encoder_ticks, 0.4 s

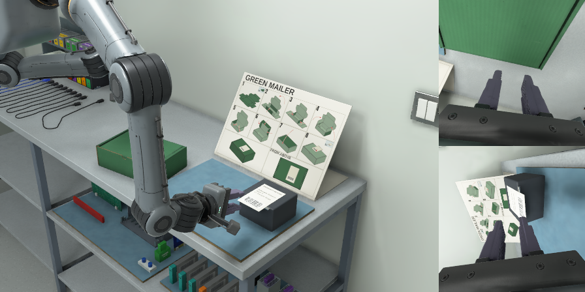R joints -50 63 -36 78 67 16 -11, 192 -583 988, 94 -4 -33, -33 1 -94, 26. L joints 16 4 -58 97 -7 -94 70, 395 -64 1021, 31 3 -95, -8 100 0, 35. Torso joints 657. Base. Camera -709 -1158 1701, 73 51 -47, 57 -82 1
1478,2763,1642,2933,2811,2233,1918,26,2232,2095,1386,3149,1967,984,2843,35,657,0,0,2048

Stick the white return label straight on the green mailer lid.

1699,2504,1706,2583,2854,2507,2004,26,2233,2094,1386,3148,1967,984,2843,35,657,0,0,2048
